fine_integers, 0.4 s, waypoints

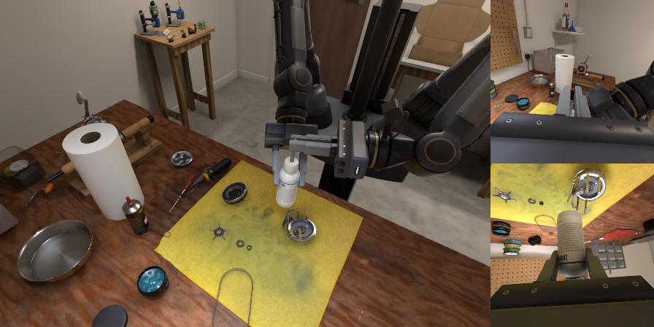R 535 0 169, 70 40 -59, -50 87 0, 42. L 531 1 269, 34 -94 -9, -94 -34 1, 6. Base. Camera 913 147 594, -60 -41 -69, -56 83 0
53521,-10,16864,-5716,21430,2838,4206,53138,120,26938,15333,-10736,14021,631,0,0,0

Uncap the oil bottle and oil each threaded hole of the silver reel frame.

53504,-30,16807,-5711,21462,2838,3640,52796,861,29535,15309,-10737,14042,29,3,11,0
